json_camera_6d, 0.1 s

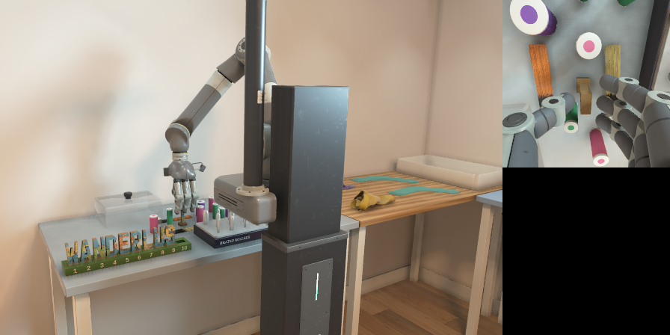R -261 146 1612, 2 99 13, 50 10 -86, 28, tips 0 -27 176, 30 26 178, 0 24 178, -30 25 178. Base. Camera 555, 2 -98 -21
{"arm": {"position": [-0.261, 0.146, 1.612], "rotation": [0.867, -0.084, 0.492, 0.499, 0.099, -0.861], "gripper": 0.028, "thumb": [0.000, -0.027, 0.176], "index": [0.030, 0.026, 0.178], "middle": [0.000, 0.024, 0.178], "ring": [-0.030, 0.025, 0.178]}, "base": [0.000, 0.000, 0.000]}

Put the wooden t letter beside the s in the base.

{"arm": {"position": [-0.261, 0.146, 1.612], "rotation": [0.867, -0.084, 0.492, 0.499, 0.099, -0.861], "gripper": 0.012, "thumb": [0.000, -0.016, 0.175], "index": [0.030, 0.026, 0.178], "middle": [0.000, 0.018, 0.179], "ring": [-0.030, 0.026, 0.178]}, "base": [0.000, 0.000, 0.000]}
